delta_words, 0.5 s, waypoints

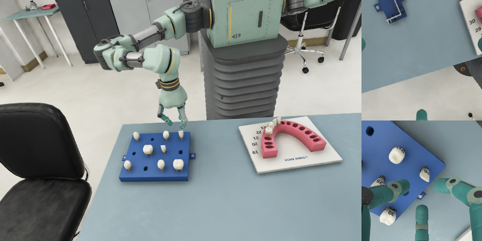R -78 509 583, 1 100 0, 100 -1 6, 36, tips 0 -26 146, 23 13 147, -23 13 146. L 595 338 468, 0 100 0, -100 0 -9, 142, tips 0 82 147, 71 -41 147, -71 -41 147. Base. Camera 628, -9 65 75, 99 13 0

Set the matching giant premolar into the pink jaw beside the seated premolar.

R left 55 down 53 away 7 cw 10 open 1t500500500i500500500m500500500 L right 0 B500500500
